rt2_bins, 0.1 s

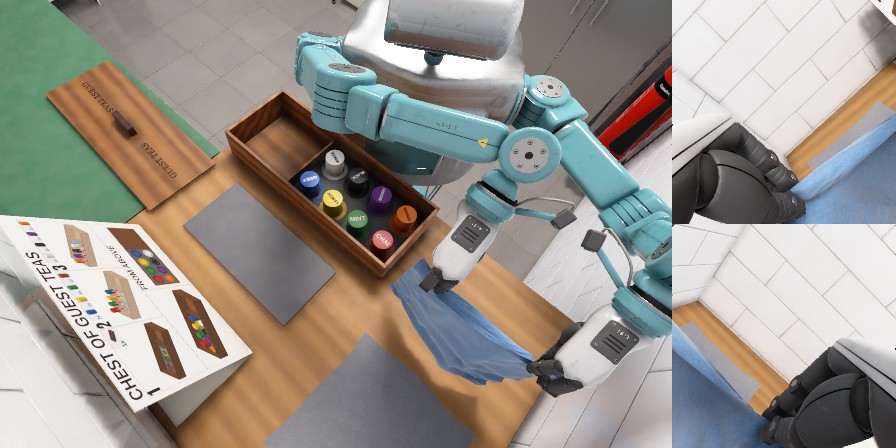R 570 77 292, 15 -7 -99, 87 -46 16, 0, tips 15 41 125, 22 50 126, 5 49 125. L 655 232 294, 15 -8 -98, -87 46 -17, 0, tips 15 -43 124, 22 -50 126, 4 -48 126. Base. Camera 775 -49 844, -43 -8 -90, -25 97 3

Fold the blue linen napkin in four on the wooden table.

0 128 128 128 128 128 128 255 128 128 128 128 128 128 128 128 128 128 128 128 128 128 128 255 128 128 128 128 128 128 128 128 128 128 128 128
